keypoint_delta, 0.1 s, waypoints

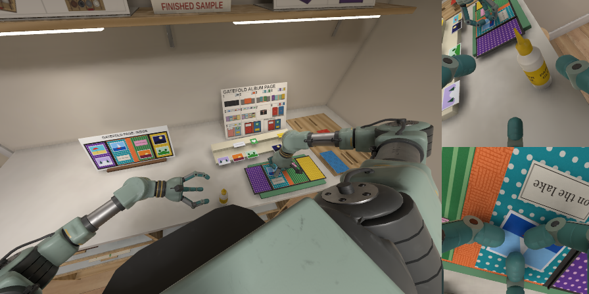R 292 671 415, 0 100 0, -100 0 -7, 20, tips 0 -19 130, 15 9 128, -15 9 128. L -69 565 265, 91 38 17, 21 -6 -97, 86, tips 0 51 146, 44 -25 147, -45 -26 147. Base. Head -29 49. Camera 685, 0 75 66, 100 0 0

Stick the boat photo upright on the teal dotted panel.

R500500500513500502485500500t500494503i507504504m493504504 L501500500500500495498500504t500500500i500500500m500500500 B500500500 E501500
